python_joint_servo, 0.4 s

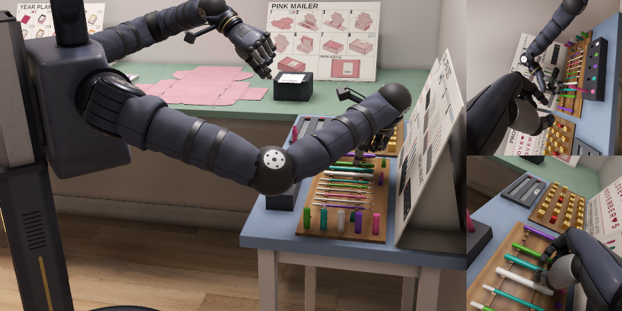R joints 61 44 -37 64 92 -87 -31, 609 -304 52, -23 21 -95, 67 74 0, 6, tips 15 32 124, 15 62 125, 7 44 74, -10 40 66, -21 39 60. L joints 95 28 -74 109 83 -52 -11, 491 -79 227, 43 -22 -87, 3 97 -23, 9, tips 15 -30 124, 15 -63 125, 6 -44 74, -10 -40 66, -21 -39 60. Torso joints 559. Base. Camera -205 -1308 615, 40 83 -39, 89 -45 -5
right.servo_j([1.059, 0.762, -0.646, 1.126, 1.606, -1.520, -0.545])
right.gripper.move(0.006)
right.move_thumb(0.015, 0.032, 0.124)
right.move_index(0.015, 0.062, 0.125)
right.move_middle(0.007, 0.044, 0.074)
right.move_ring(-0.010, 0.040, 0.066)
right.move_little(-0.021, 0.039, 0.060)
left.servo_j([1.663, 0.482, -1.297, 1.899, 1.456, -0.904, -0.187])
left.gripper.move(0.009)
left.move_thumb(0.015, -0.030, 0.124)
left.move_index(0.015, -0.063, 0.125)
left.move_middle(0.006, -0.044, 0.074)
left.move_ring(-0.010, -0.040, 0.066)
left.move_little(-0.021, -0.039, 0.060)
torso.move(0.559)
base.move(0.000, 0.000, 0.000)

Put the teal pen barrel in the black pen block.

right.servo_j([1.039, 0.761, -0.644, 1.126, 1.608, -1.511, -0.562])
left.move_thumb(0.015, -0.029, 0.124)
left.move_index(0.015, -0.064, 0.125)
left.move_ring(-0.010, -0.040, 0.065)
left.move_little(-0.021, -0.039, 0.059)
